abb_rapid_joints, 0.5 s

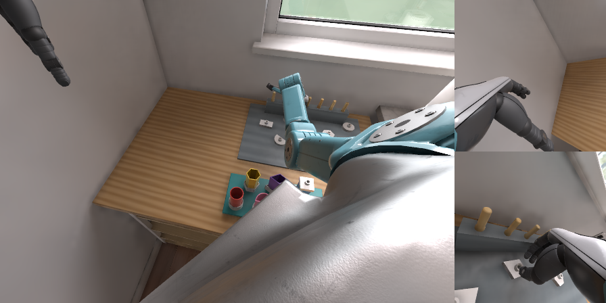R joints 29 22 39 58 -31 -68 54, 384 -670 64, 0 0 -100, -5 -100 0, 18, tips 15 30 124, 21 63 125, 4 64 125. L joints 104 5 -69 88 64 -105 74, 472 -27 499, 0 0 -100, -100 0 0, 96, tips 15 12 123, 21 -106 124, 4 -106 125. Torso joints 472. Base. Head -40 54. Camera 81 -47 659, 45 -38 -81, -64 -77 0
T_ROB_R: MoveAbsJ [28.6,22.1,39.3,57.7,-30.6,-68.3,54.0], vmax, fine, tool0;
T_ROB_R: g_MoveTo 18.3;
T_ROB_R: Set_thumb [15.3,30.3,123.7];
T_ROB_R: Set_index [20.9,63.4,125.1];
T_ROB_R: Set_middle [4.5,63.8,125.0];
T_ROB_L: MoveAbsJ [103.9,5.4,-69.4,87.7,63.5,-105.4,74.2], vmax, fine, tool0;
T_ROB_L: g_MoveTo 96.0;
T_ROB_L: Set_thumb [15.2,12.0,123.1];
T_ROB_L: Set_index [21.2,-105.7,124.2];
T_ROB_L: Set_middle [4.1,-106.2,125.3];
Set_torso [472.0];
Set_base [0.0,0.0,0.0];
Set_head [-39.9,53.9];

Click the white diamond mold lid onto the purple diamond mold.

T_ROB_R: MoveAbsJ [29.1,22.7,38.8,51.3,-31.6,-63.5,57.2], vmax, fine, tool0;
T_ROB_R: g_MoveTo 19.3;
T_ROB_R: Set_thumb [15.3,30.5,124.5];
T_ROB_R: Set_index [20.9,63.1,125.2];
T_ROB_R: Set_middle [4.4,63.4,124.9];
Set_base [-0.1,0.1,0.0];
Set_head [-39.7,53.8];
